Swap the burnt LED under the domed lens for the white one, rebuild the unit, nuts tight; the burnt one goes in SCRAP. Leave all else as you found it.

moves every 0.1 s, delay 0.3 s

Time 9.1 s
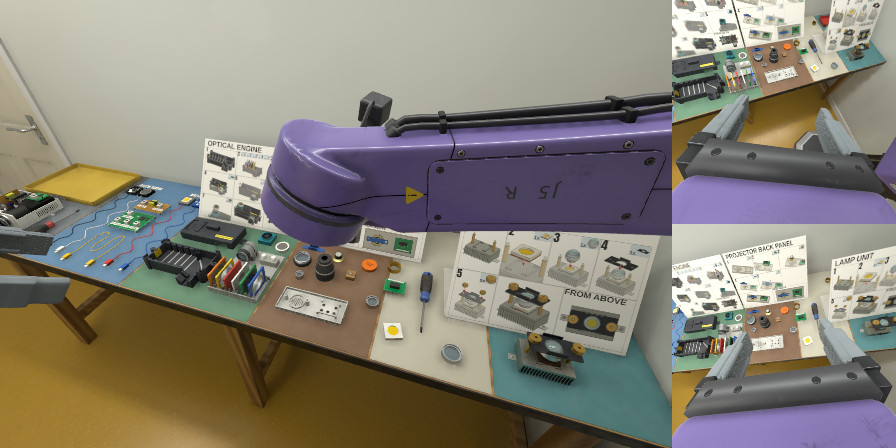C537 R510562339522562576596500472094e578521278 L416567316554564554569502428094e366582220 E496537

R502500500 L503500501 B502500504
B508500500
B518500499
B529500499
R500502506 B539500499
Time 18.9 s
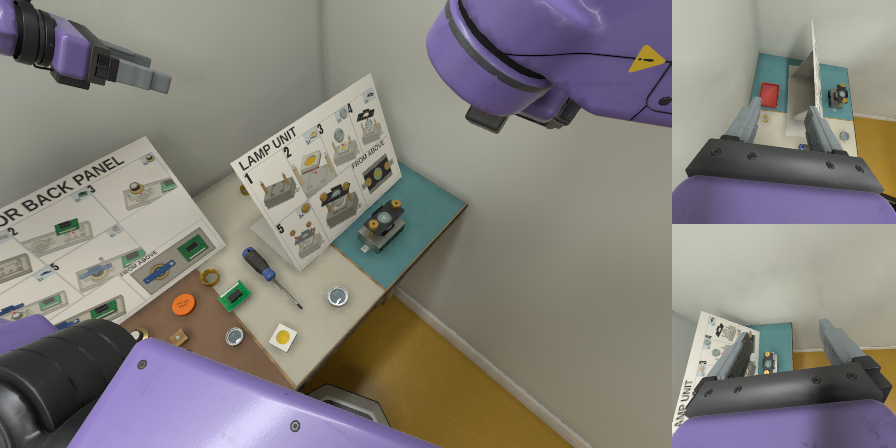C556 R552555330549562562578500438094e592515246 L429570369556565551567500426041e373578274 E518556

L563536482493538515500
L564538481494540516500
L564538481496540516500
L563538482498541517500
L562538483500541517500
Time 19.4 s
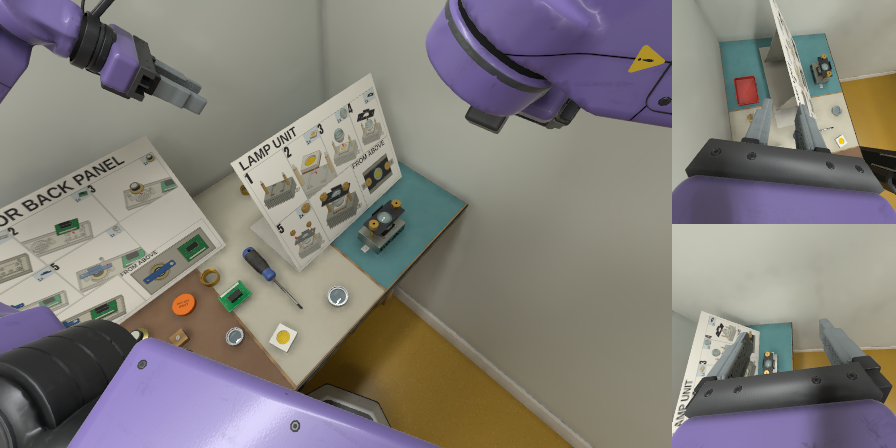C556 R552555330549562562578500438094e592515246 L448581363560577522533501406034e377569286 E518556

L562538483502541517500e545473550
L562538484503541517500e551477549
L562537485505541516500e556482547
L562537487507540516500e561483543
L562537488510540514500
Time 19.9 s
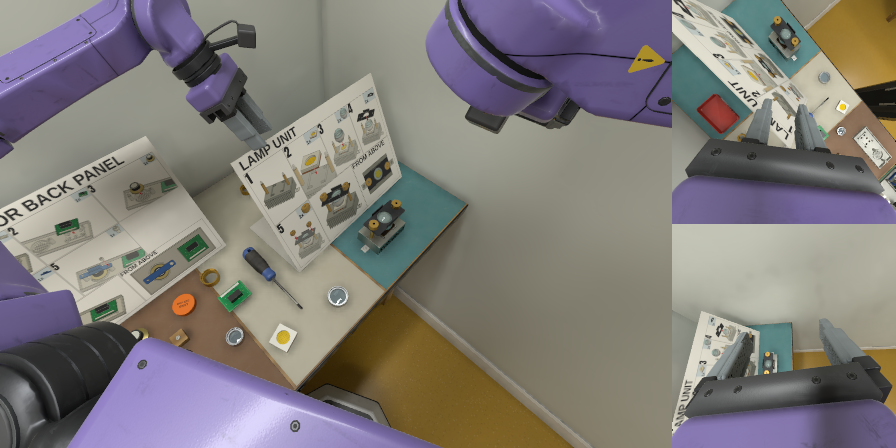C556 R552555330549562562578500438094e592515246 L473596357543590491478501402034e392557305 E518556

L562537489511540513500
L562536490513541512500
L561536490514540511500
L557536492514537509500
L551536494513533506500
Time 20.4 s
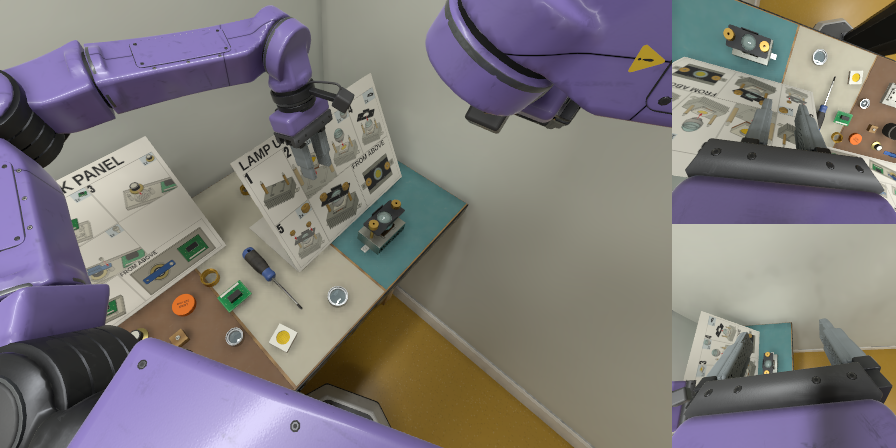C556 R552555330549562562578500438094e592515246 L497610351516598484430500428034e418551320 E518556

L539533496510525504500
L527530498507517502500
L515522500505509500500
L506515500
L502508500
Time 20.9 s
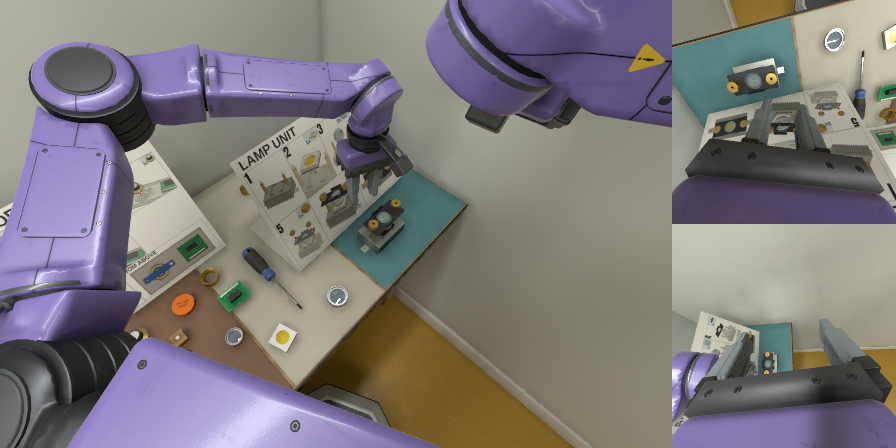C556 R552555330549562562578500438094e592515246 L516624348500600497406499467034e439552325 E518556

hold
hold
L500500500500500500500
hold
hold
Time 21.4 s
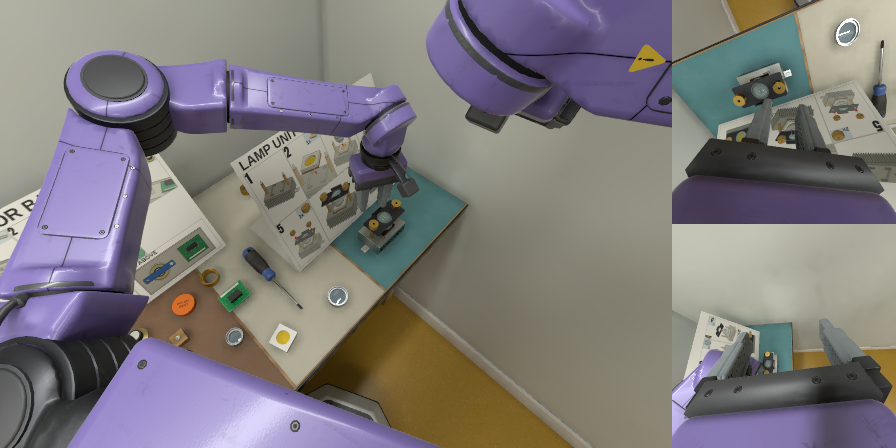C556 R552555330549562562578500438094e592515246 L519629348500600500404500472034e441554326 E518556

L500500500
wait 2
L502502499
L505504498
L507509498
L508515497
L506523498
L504530498
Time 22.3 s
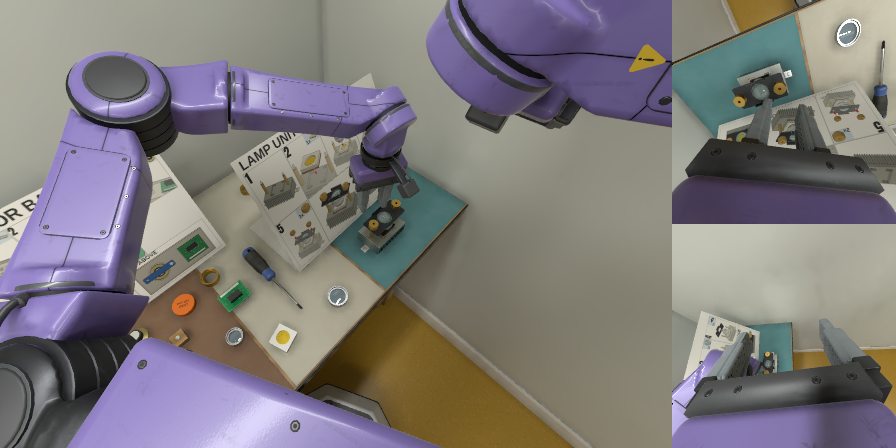C556 R552555330549562562578500438094e592515246 L520630348500600500404500472034e442555326 E518556

L502534499
L501534500
L500529500
L500522500
L500514500
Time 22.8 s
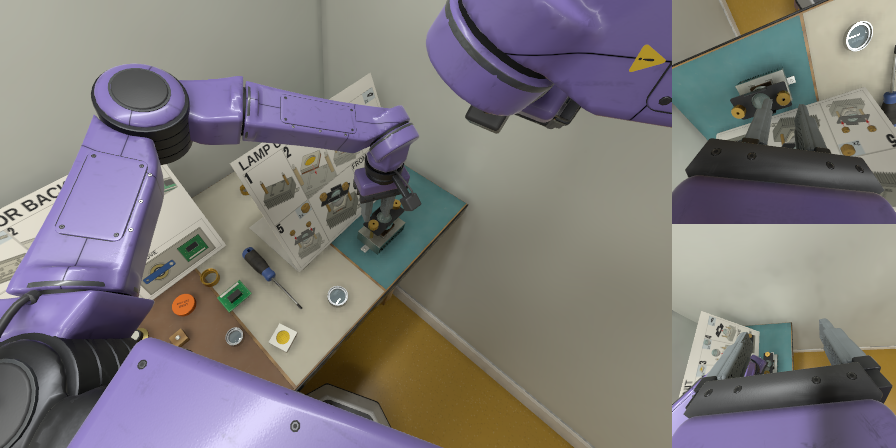C556 R552555330549562562578500438094e592515246 L522640347500600500404500472034e445560327 E518556

L500508500500499500479
L500504500500492500500
L500502500500482500500
L500502500500463500500
L500502500500445500500
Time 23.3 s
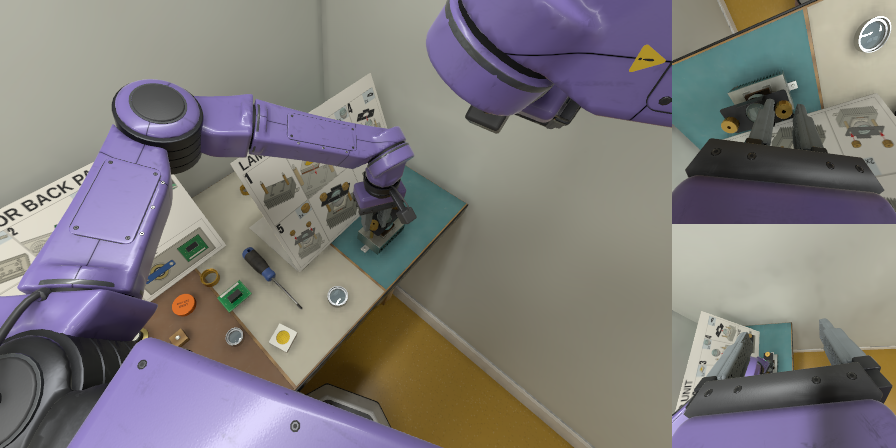C556 R552555330549562562578500438094e592515246 L522647347500600500404500471023e446563328 E518556

L500502500500432500500
L500502500500426500500
L500502500500423500500
L500502500500422500500
L500502500500422500500
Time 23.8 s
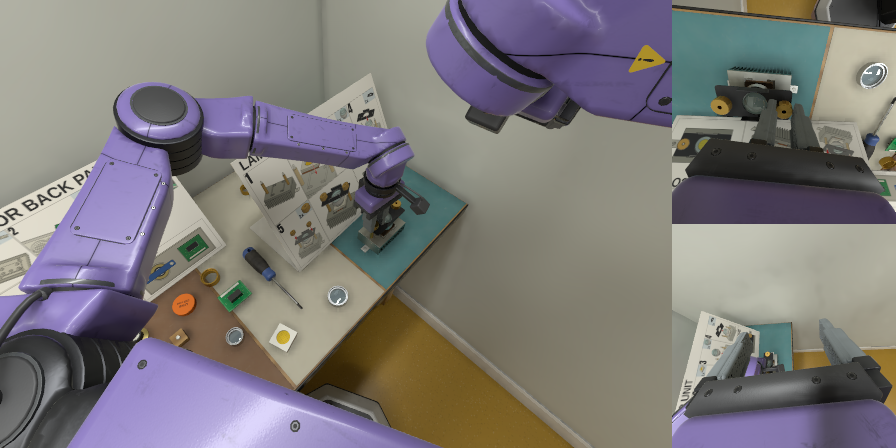C556 R552555330549562562578500438094e592515246 L522647348500600500436500423023e446565328 E518556

L500502500500422500500
L500502500500422500500
L500502500500422500500e496513501
L500502500500422500500
L500502500500422500500
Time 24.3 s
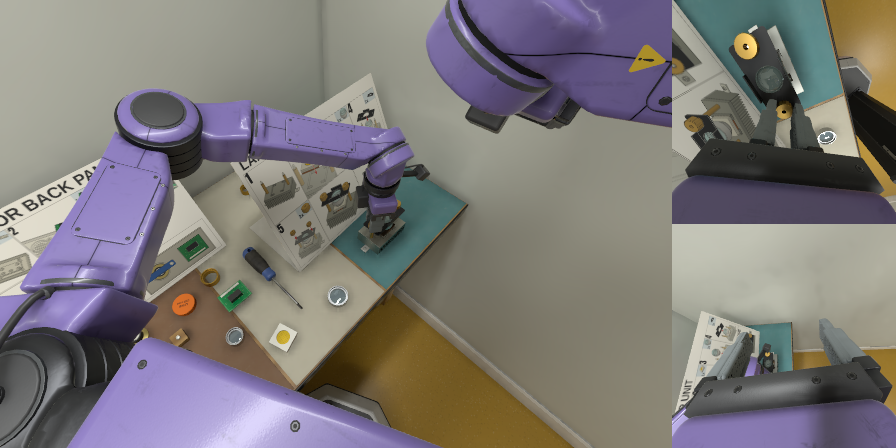C556 R552555330549562562578500438094e592515246 L522647348500600500534500406023e445567328 E518556

L500502500500422500500
L500502500500422500500
L500502501500422500500
L500502501500422500500
L499502501500422500500
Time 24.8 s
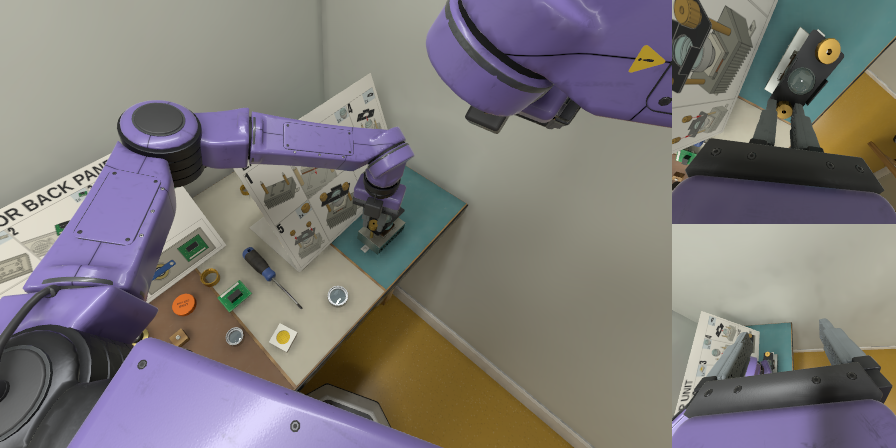C556 R552555330549562562578500438094e592515246 L522647347500600500598500482023e443571328 E518556

L499502501500422500500
L499502500500421500500
L499502500500421500500
L499502500500421500500
L499502500500426500500
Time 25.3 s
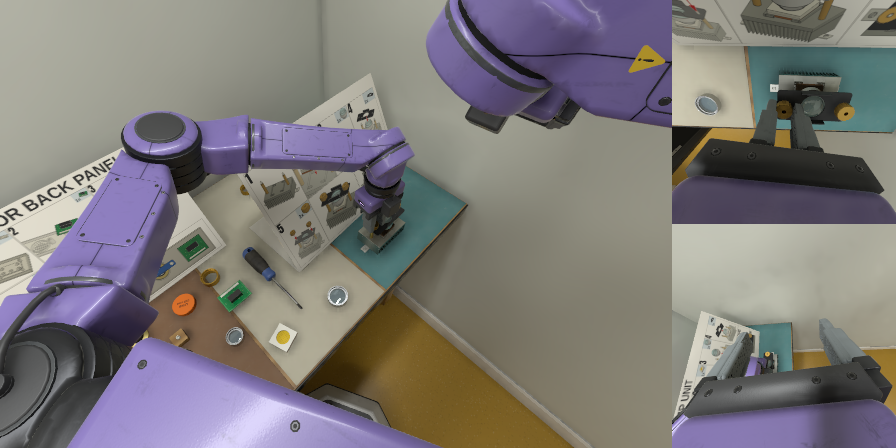C556 R552555330549562562578500438094e592515246 L522647348500600500565500576023e442575328 E518556

L499502500500445500500
hold
L499502500500485500500
hold
hold
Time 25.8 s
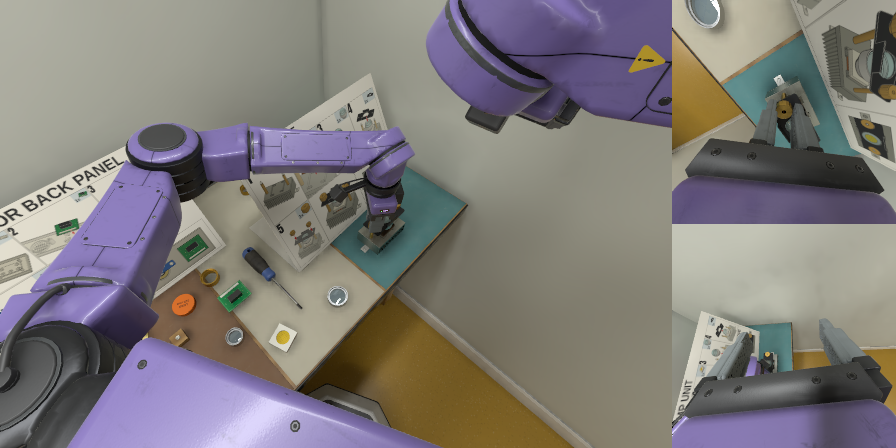C556 R552555330549562562578500438094e592515246 L522647347500600500478500598023e442579328 E518556

hold
L499502500500500500500
L499502500500501500510
L499502500500508500509
L500501500500518500500
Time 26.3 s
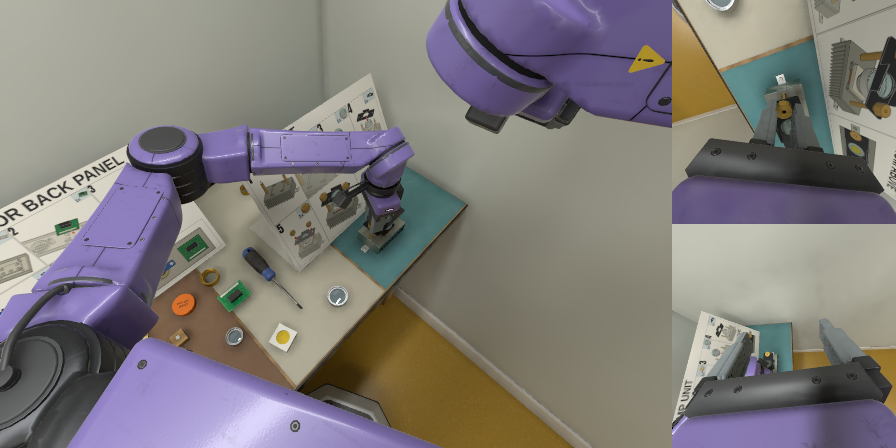C556 R552555330549562562578500438094e592515246 L522647348500600500470500595023e442579328 E518556

L500499499500537500500
L500499499500554500500
L500499499500567500500
L500500500500573500500
L500500500500575500500
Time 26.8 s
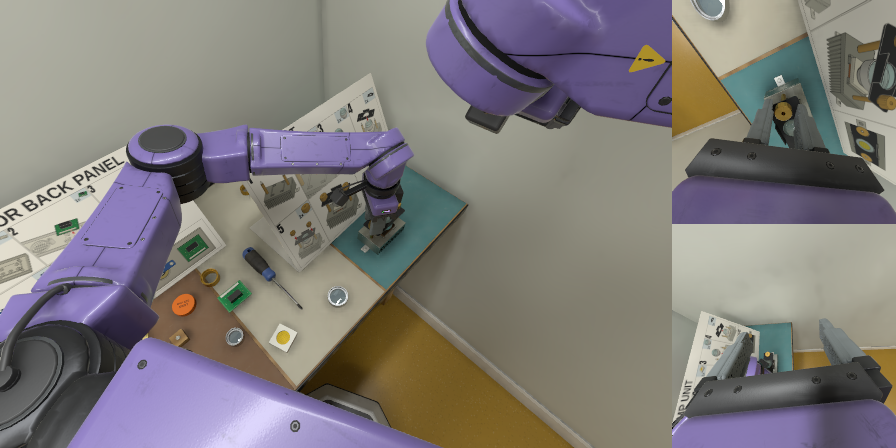C556 R552555330549562562578500438094e592515246 L522648347500600500493500600032e442578328 E518556

L500500501500576500500
L500500500500576500500
L500500500500576500500
L500499500500577500500
L500499500500577500500
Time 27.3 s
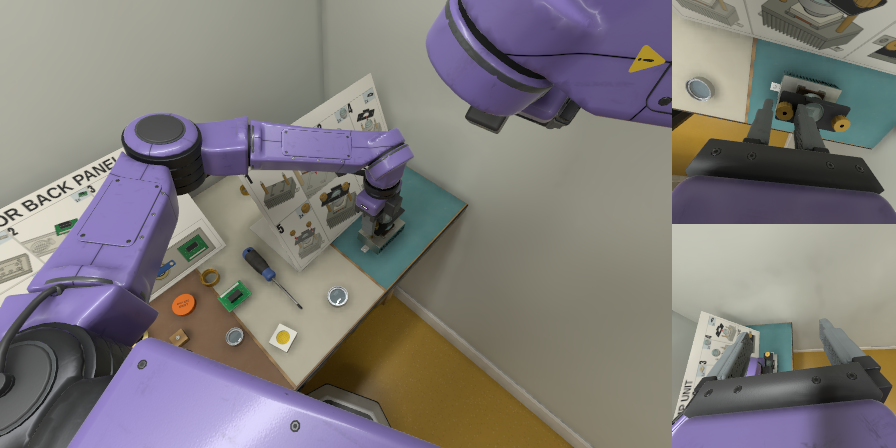C556 R552555330549562562578500438094e592515246 L522648347500600500579500561032e443573328 E518556

L500500500500577500500
L500500500500576500500
L500500500500576500500
L500499500500576500500e502496500
L500500500500576500500
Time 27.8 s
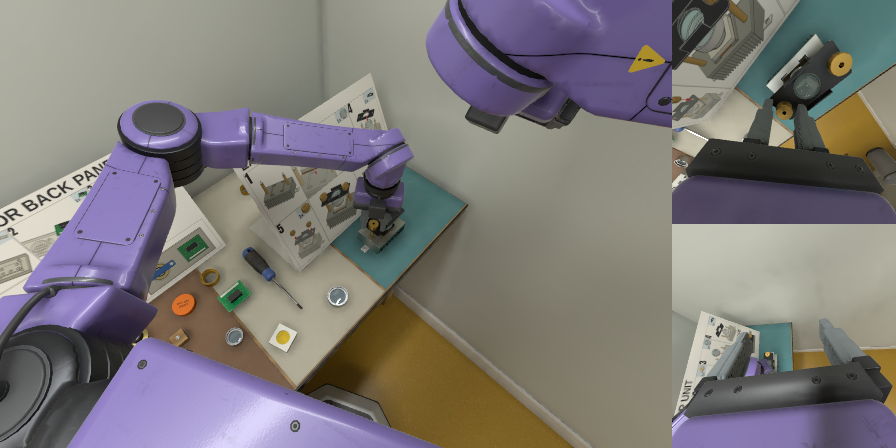C556 R552555330549562562578500438094e592515246 L522648347500600500593500463032e444569328 E518556

L500500500500577500500
L500500500500577500500
L500500500500577500500
L500500500500576500500
L500500500500576500500
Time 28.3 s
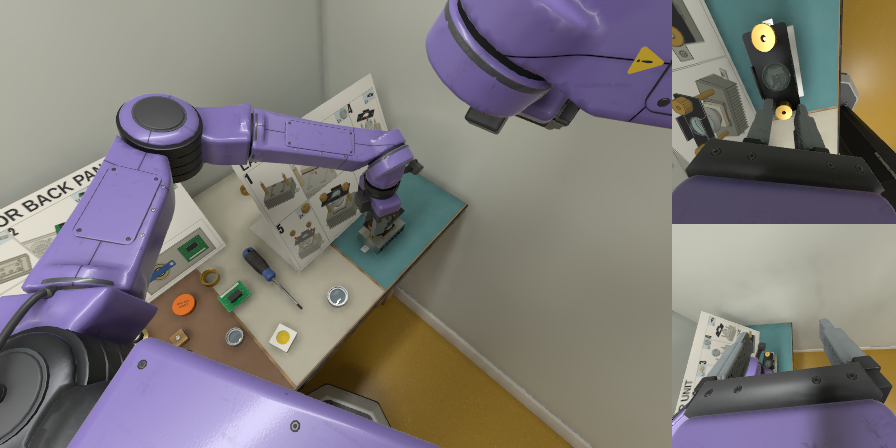C556 R552555330549562562578500438094e592515246 L522648347500600500517500401032e445567328 E518556

L500500500500576500500
L499499500500577500500
L500500499500577500500
L500500500500577501500
L500500499500576501500
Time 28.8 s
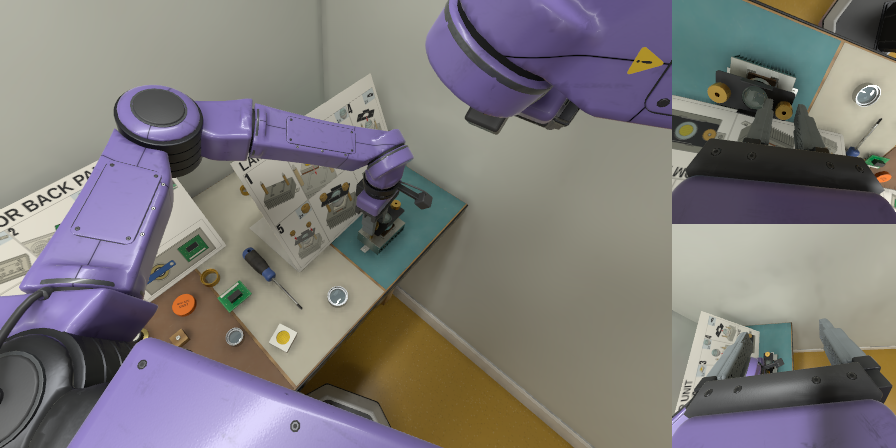C556 R552555330549562562578500438094e592515246 L522648347500600500424500435032e445564328 E518556

L500499500500572500500
L500500500500553500500
L500500500500532500500
hold
hold
